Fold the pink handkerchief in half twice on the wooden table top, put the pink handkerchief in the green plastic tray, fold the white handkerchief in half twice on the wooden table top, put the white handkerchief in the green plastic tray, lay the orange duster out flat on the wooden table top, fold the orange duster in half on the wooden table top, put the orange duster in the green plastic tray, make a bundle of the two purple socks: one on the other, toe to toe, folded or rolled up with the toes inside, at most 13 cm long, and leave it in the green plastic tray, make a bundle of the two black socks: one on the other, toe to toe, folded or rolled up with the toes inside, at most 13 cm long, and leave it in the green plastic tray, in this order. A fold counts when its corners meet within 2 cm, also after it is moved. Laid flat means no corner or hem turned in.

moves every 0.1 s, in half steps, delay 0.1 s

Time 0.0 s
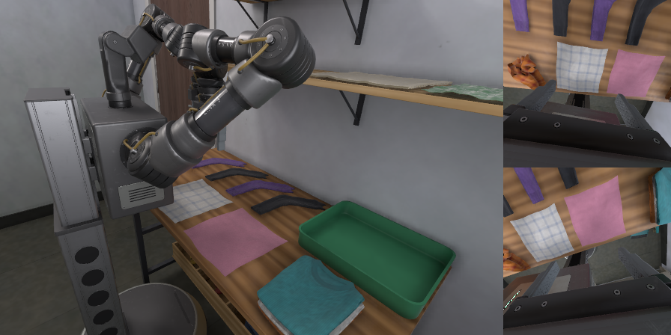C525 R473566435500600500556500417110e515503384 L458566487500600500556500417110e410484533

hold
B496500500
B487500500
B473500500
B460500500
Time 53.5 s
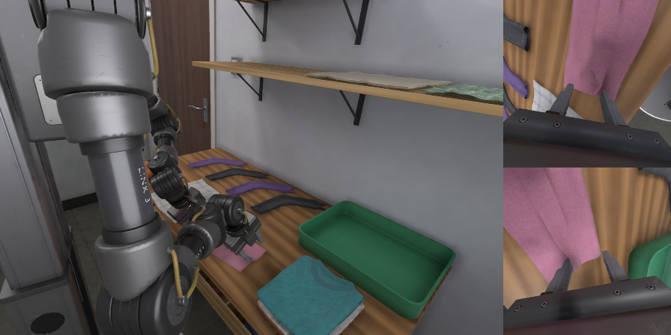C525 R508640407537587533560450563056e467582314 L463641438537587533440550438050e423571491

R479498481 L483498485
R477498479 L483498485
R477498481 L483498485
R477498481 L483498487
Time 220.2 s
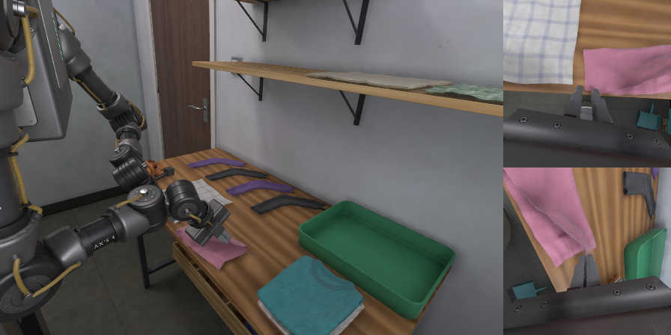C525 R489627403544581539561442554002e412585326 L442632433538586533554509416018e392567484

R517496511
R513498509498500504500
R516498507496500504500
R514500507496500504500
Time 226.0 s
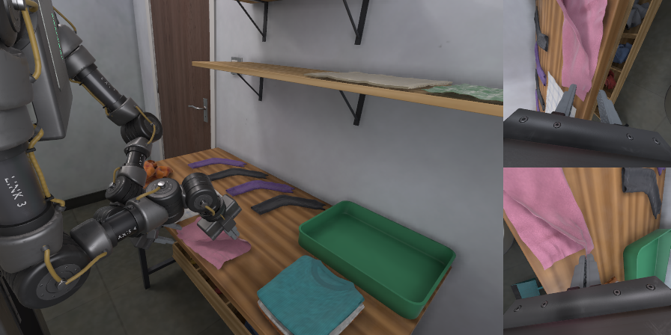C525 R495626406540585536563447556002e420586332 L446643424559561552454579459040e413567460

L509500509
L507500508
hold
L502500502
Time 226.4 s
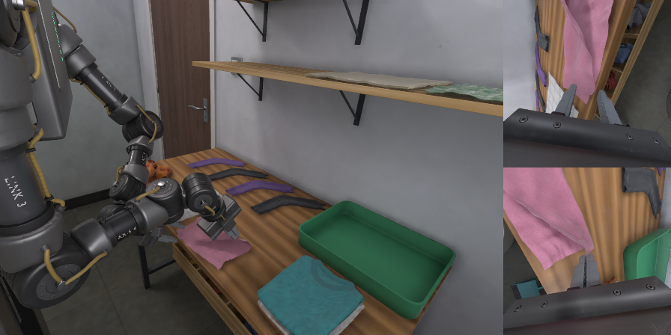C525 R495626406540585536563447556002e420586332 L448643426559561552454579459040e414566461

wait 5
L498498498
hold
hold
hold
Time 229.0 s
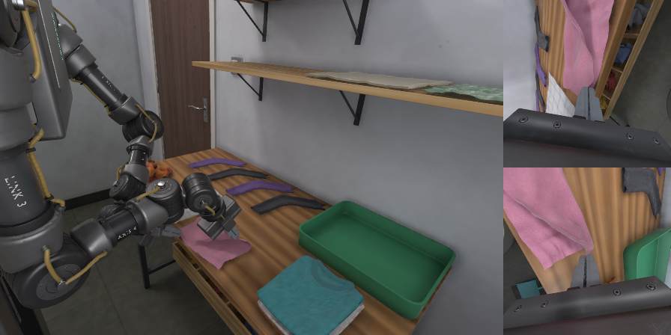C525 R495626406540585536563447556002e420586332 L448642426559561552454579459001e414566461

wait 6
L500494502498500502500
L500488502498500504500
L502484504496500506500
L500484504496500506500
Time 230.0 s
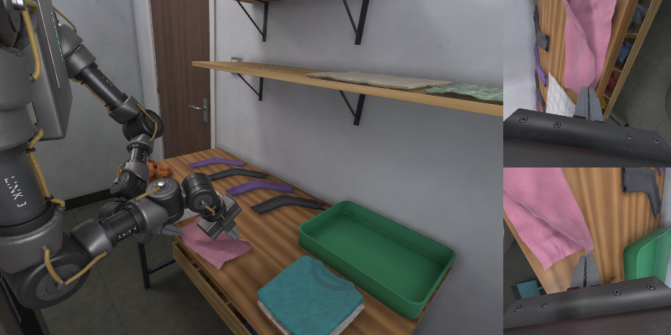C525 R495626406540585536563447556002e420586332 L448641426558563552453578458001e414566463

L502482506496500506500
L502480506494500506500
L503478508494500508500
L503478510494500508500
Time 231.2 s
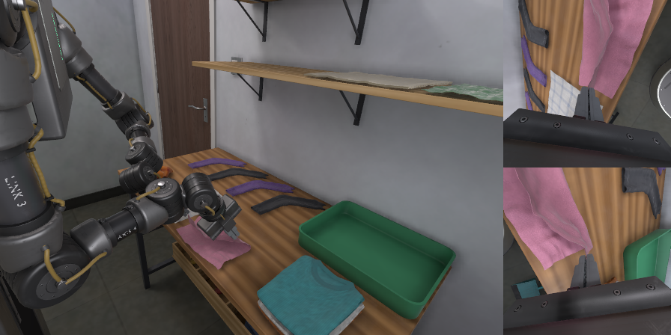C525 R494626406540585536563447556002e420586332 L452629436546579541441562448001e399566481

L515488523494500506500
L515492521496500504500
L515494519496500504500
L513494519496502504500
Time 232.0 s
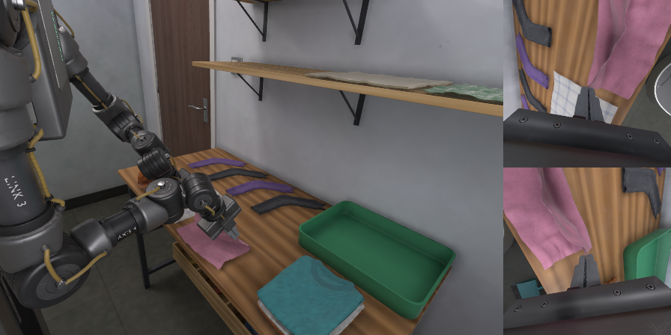C525 R494626406540585536563447556002e420586332 L458626444541584536437555444001e388569483

hold
L504498502
L502500500
hold
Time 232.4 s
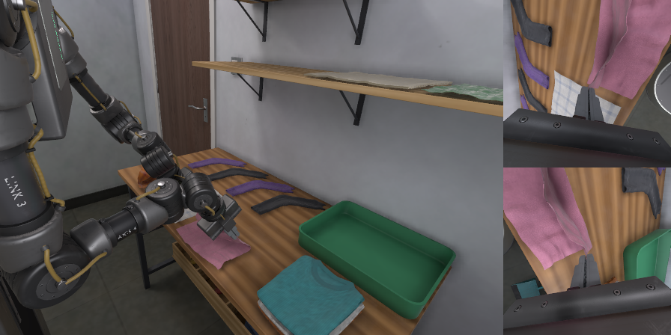C525 R494626406540585536563447556002e420586332 L459625445540584536437554444001e386570482

hold
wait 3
R498502498e494500502 L496504498
R494506494e490500501 L492506495
R492508494 L490508493
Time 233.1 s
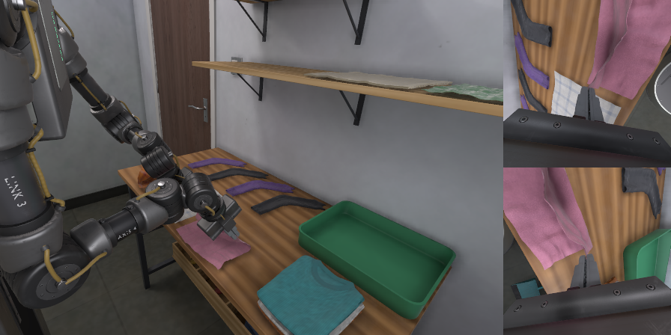C525 R494626406540585536563447556002e420586332 L458626445540584536437554444001e386570483

R490510493 L491510491
R491510491 L489512491
R491512489 L489514491
R491514489 L487516489498500502500
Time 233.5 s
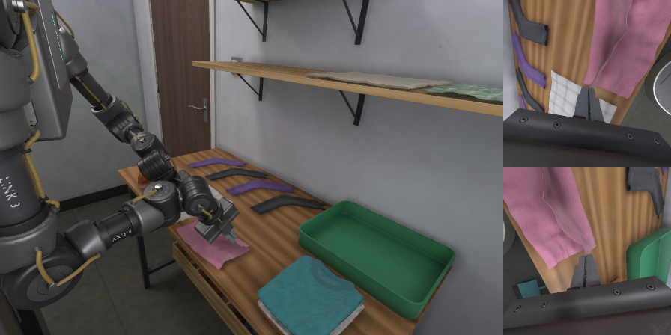C525 R493628405540585536563447556002e417586331 L456628443540584536437554444001e387570483

R489516489 L487518487
R487518487 L485520487
R487518487 L483520487
R487522487 L483522487
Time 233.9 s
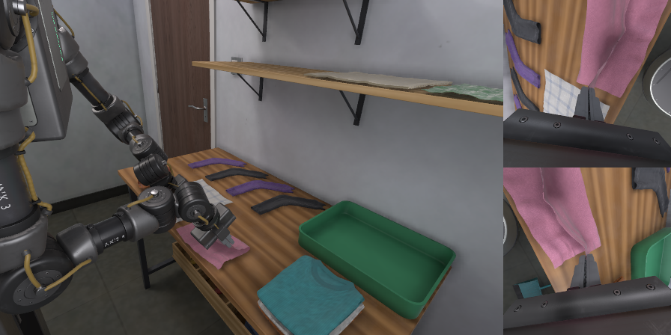C525 R491631402540585536563447556002e414586329 L454631441540585535436553444001e388569483

R487522487 L483524487
R489522487 L485524489
R487522487 L483524489
R489522487 L485522487
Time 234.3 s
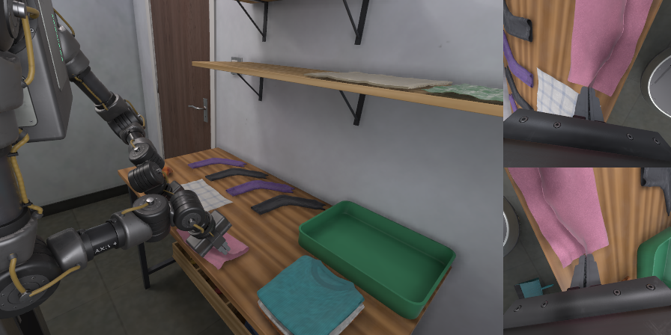C525 R488636400540585536563447556002e411585327 L450636438540585535436553444001e391568483

R489520487 L487522489
R491518489 L489518489
R491516491 L489516491
R492514494 L489516491
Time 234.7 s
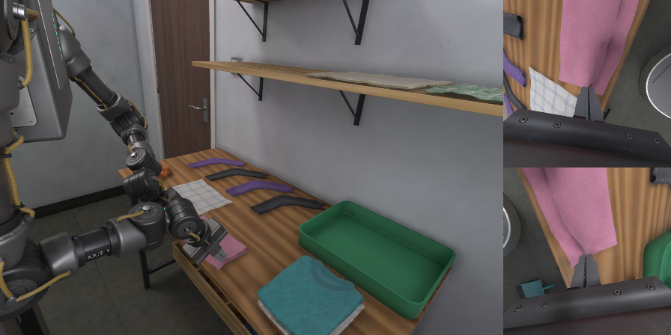C525 R486640397540585536563447556002e408585325 L448640436540585535436553444001e394568482

R492512494e490498499 L490514493
R492512494e490498501 L492512494
R494510496 L494510496500500500500
R496506496 L496506498
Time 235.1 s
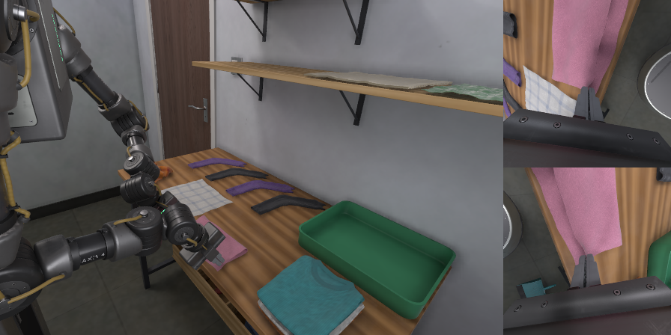C525 R484643396540585536563447556002e406585324 L445643435540585535436553444001e395568481

hold
R500500500
hold
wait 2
R500498500500500500510 L500496498500500500511
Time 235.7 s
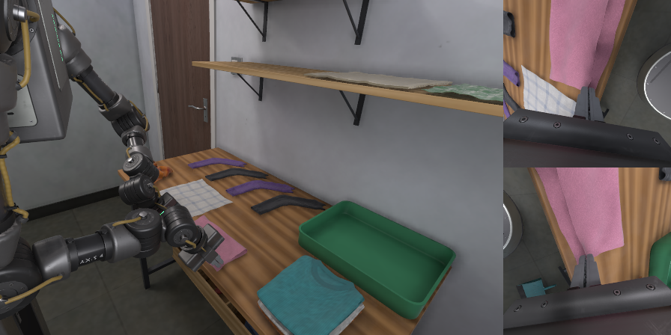C525 R484643396540585536563447556002e406584324 L445644435540585535437553444001e396568481

R500494500 L500494498
hold
hold
hold
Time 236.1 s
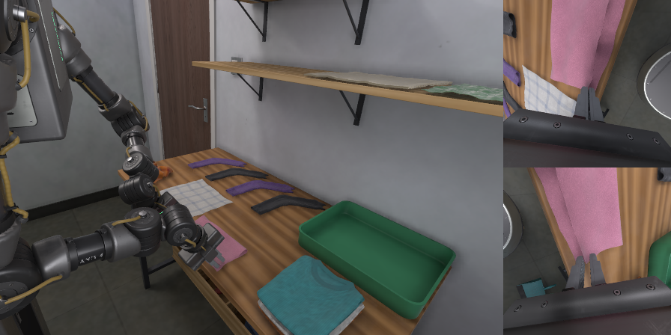C525 R484643396540585536563447556012e406584324 L445643434540585535437553444001e395568481

hold
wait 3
R498496498 L498496498
R494494494 L494494496
R493492492 L492492495
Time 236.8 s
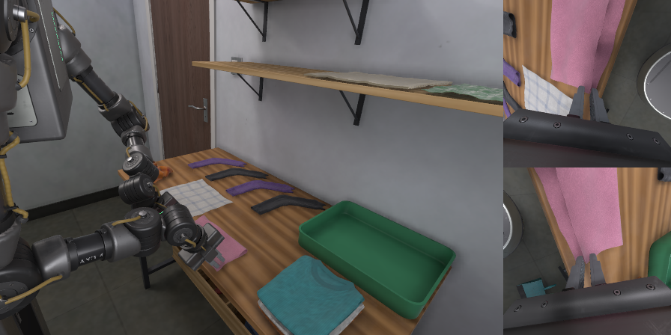C525 R484642396540585536563447556012e406584324 L445643434540585535437553444012e395568481

R491490491 L492492494
R490486493 L492488494
R490484493 L493486492
R491482491 L490484493
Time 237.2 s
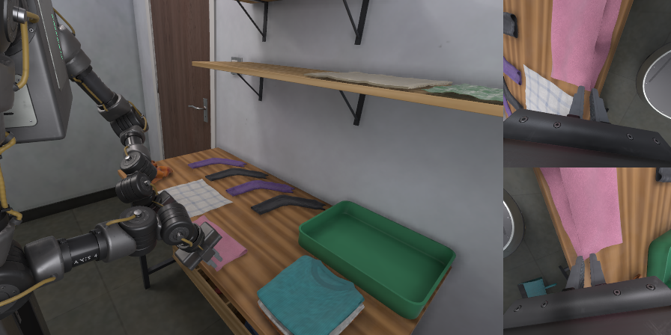C525 R482640394540585536563447556012e404584322 L443641433540585535437553444012e394568481

R491480491 L492482494
R492478494 L492478494
R492478494 L494478496
R494478496 L494478498
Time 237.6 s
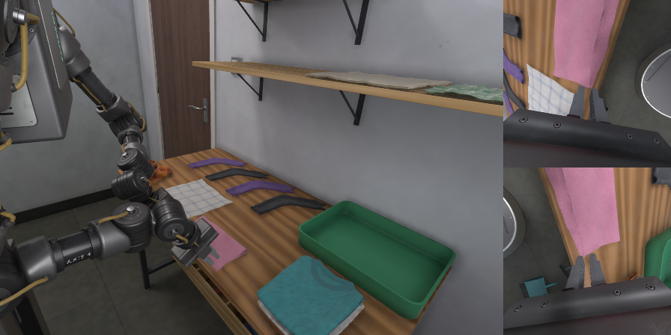C525 R480636392540585536563447556012e403584320 L442637431540585535437553444012e393569481

R494480496 L496480498
R496482498 L496480496
R498486498 L498482498
R498488498 L498484498
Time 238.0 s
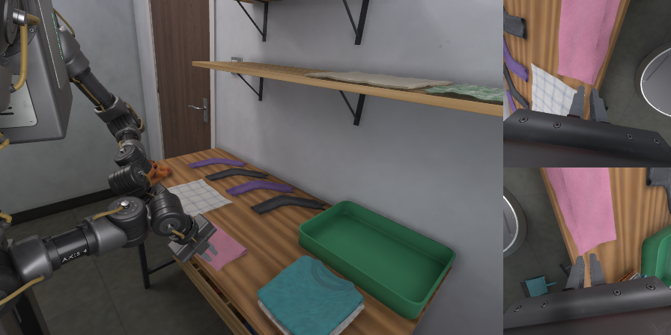C525 R479632392540585536563447556012e402584319 L441633431540585535436553444012e391570481

R498490498 L500488500
R500492500
L500498500
hold
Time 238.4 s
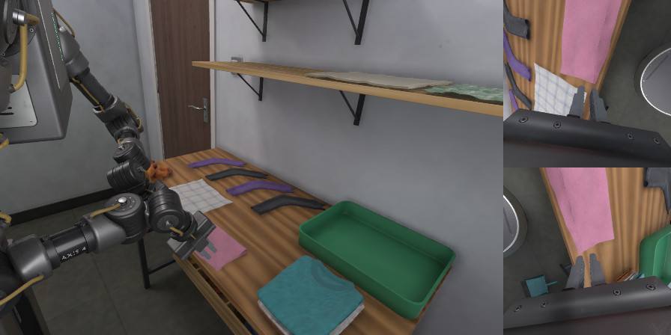C525 R479630391540585536563447556012e402584319 L441631431540585535437553444012e390570481

hold
R505500512496496502500e513504519 L508498497496496502500
R510500527492490505503 L516500497492492503503
R516500539490488507500 L520502497490488505500
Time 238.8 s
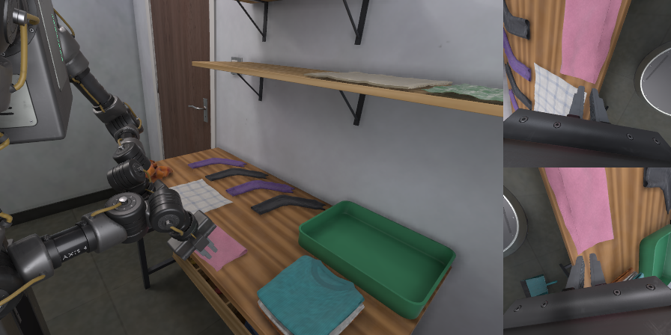C525 R480630393538586535563448558012e405584322 L442630430539586534437552442012e387572480

R517502541487486509495 L524502498488486505500
R519502545487484511500 L526502494486484507494
R521502547485480511494 L528502494483482509500
R521504549483478513500 L528504494481480509500
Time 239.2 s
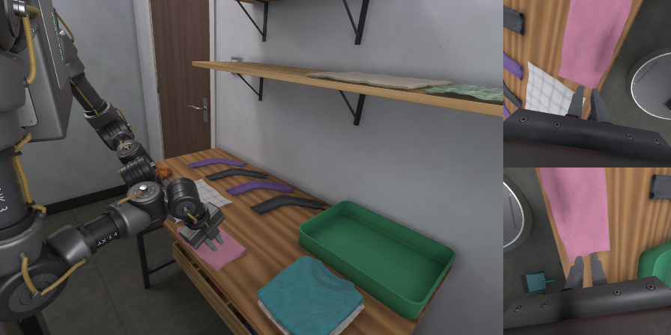C525 R483630400531590531560456567014e416586327 L446631430532590531441544433015e382576474

R521506549481476515500 L528504496479478509500
R521508551479474517500 L528508496477474511500
R517508547481474517500 L524510498477474511500
R510504529487484511500 L516506497486484507500
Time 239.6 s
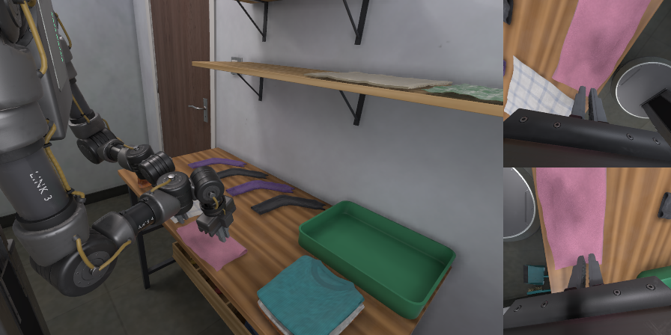C525 R487632410517596523551471581007e431585339 L452632429521595521449529419008e375583459

R503502510496494506503 L506502498
R500500500498498500503 L502498500500498500503
R503506508492490505503 L506504498492490503503
R509510521485480511496 L512510499484482507496
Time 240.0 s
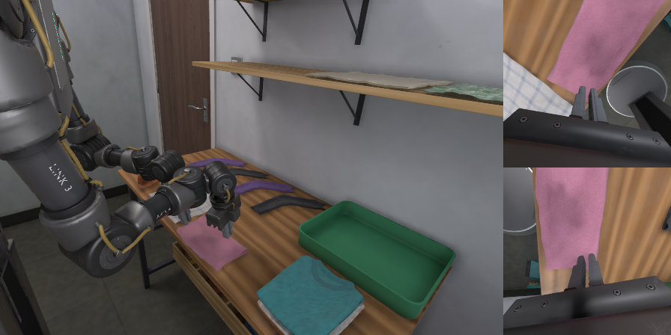C525 R488632414511598518546479586010e435583345 L454633429516597516455522414011e374584451

R509508521487482511500e528488530 L510512497486484507500
Re514496505 L506504500494492504500
hold
R498498498 L498498498
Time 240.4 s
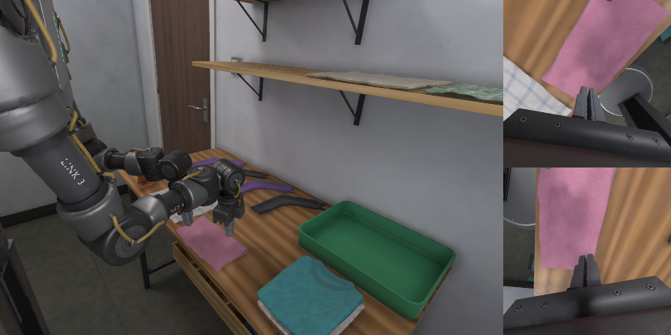C525 R490634417503599511538489592002e440581350 L456635428511599509462513408004e374585443

hold
Re506500494
hold
Re514498499
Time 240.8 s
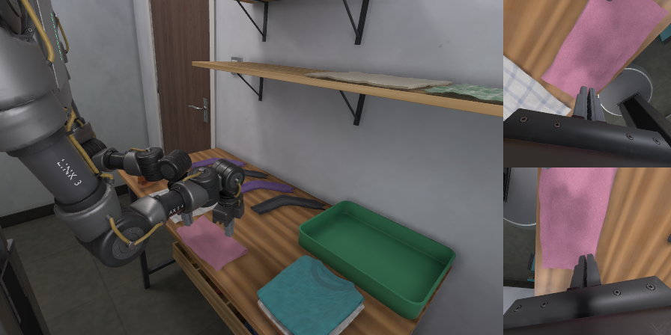C525 R489634417504599511538488592002e440581349 L455634428511599509462513408004e374585443

hold
Re518496507
Re519494509
Re525492510
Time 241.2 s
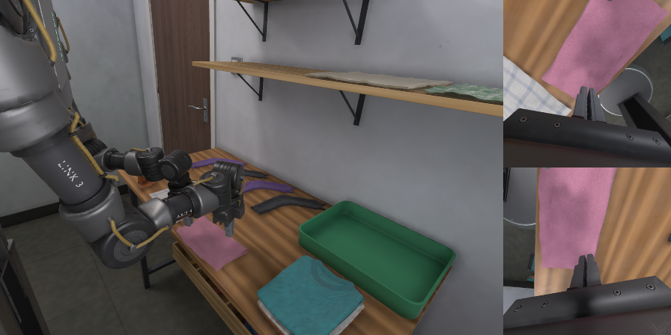C525 R489634417504599511538488592002e443581349 L456634428511599509462513408004e374585443

R502504504496496504495 L502502500496496502495
R504510506489486509500 L504510500488488505500
R503516510485480511500 L504516498483482509500
R501520508487482511500 L504522498485482509500
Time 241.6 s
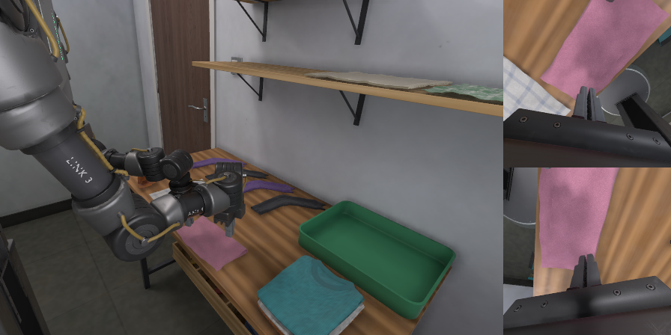C525 R490635418501600508535492593002e448579353 L456635428510599506465509407000e374586440

R502526502492490507500 L502528500490490505500
R500534500496496504500 L500536500496496502500
R500538498 L498538500
R498534498 L500534500
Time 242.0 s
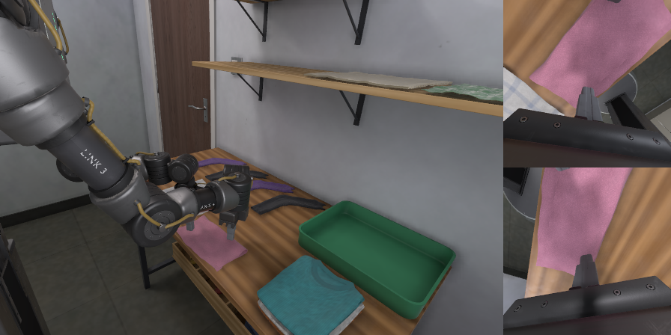C525 R490640419495600501527500596000e454576357 L456641428505600499473500404000e376585434

R500526500e520494493 L500524500
L500512500
hold
hold
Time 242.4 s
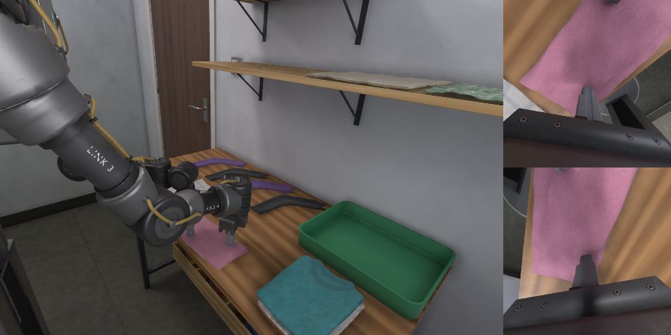C525 R490646419495600501527500596000e458574356 L456646428505600499473501404000e376585435

R500500496500506500500 L504502504500504500500
R502500494500510500500 L507502508500510500500
R505500492500514500500 L509502511500514500500
R505500492500516500500 L509502511500516500500
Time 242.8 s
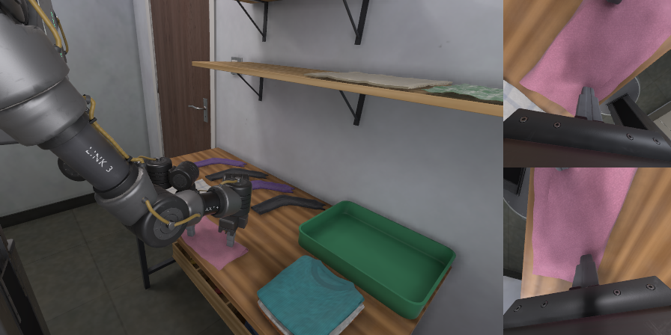C525 R490646418495600502530500595000e457575355 L457646429505600499470501405000e377585435

R503500492500518500500 L511502511500518500500
R503500492500518500500 L511502511500518500500
R503502492500518500500 L513502513500520500500
R503502490500520500500 L515502515500522500500
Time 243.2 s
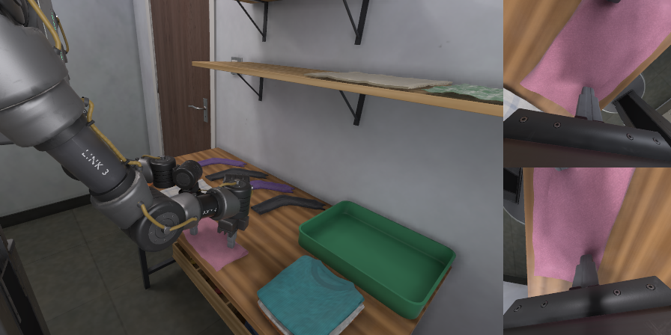C525 R491645416495600502541500591000e456576354 L459646431505600498459500409000e379585435

R503500490500524500500 L517502515500524500500
R503500488500526500500 L519502515500524500500
R501502488500526500500 L521502517500526500500
R499500488500528500500 L521502517500530500500
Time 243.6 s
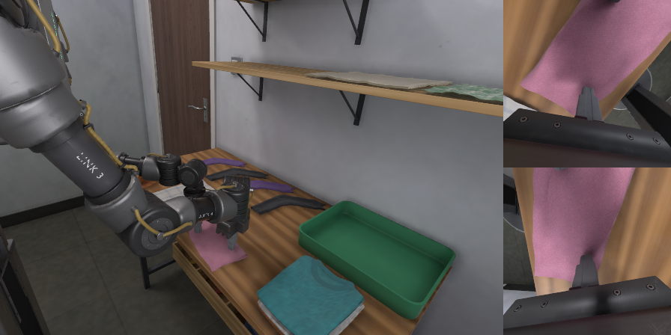C525 R491646414496600503557500582000e453578351 L462646434504600497444500417000e384584436

R499500490500530500500 L523502517500532498500
R497500490500532500500 L525502518500534498500
R493502490498534500500 L525502518500534500500
R491502489498534500500 L525502518500536500500
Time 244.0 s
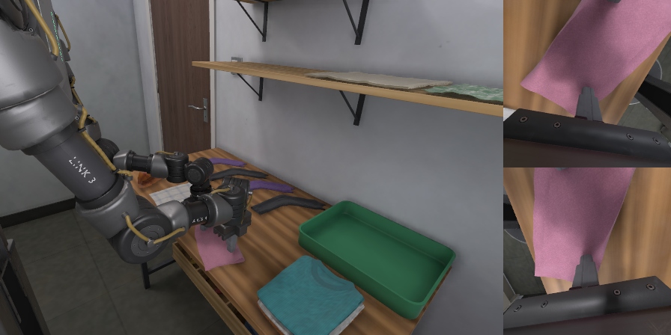C525 R491645412497600504573500568000e449580349 L467646437504600497427501432000e390582438

R489500491500536500500 L525502516500536500500
R489500491500536500500 L525502516500536500500
R485502491500536500500 L525502516500538500500
R484502493500536500500 L525502514500538500500
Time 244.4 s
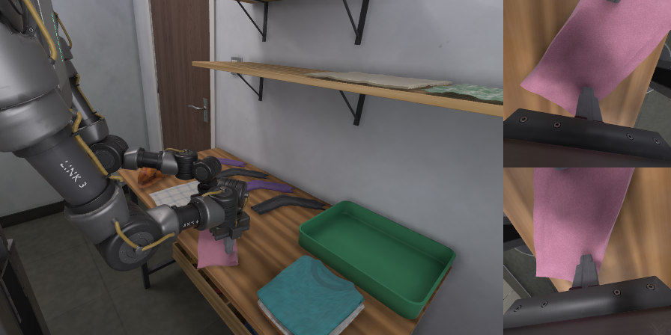C525 R489646410497600505586500550000e446581347 L471646440503600496414500449000e395580440

R480500495500536500500 L523502514500536500500
R480500497500536500500 L521502509500536500500
R478502499500534500500 L519502509500534500500
R478502499500534500500 L518502507500534500500
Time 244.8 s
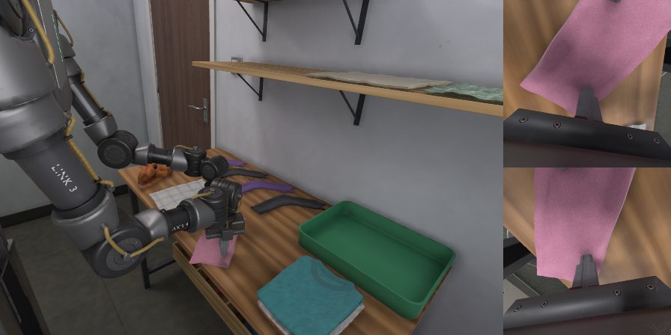C525 R485646409499600505596500527000e441583344 L476646443501600496404500473000e401577444

R478502499500532500500 L516502507500532500500
R480500499500530500500 L516502505500530500500
R480500503500526500500 L514502503500528500500
R480502503500526500500 L512502501498526500500
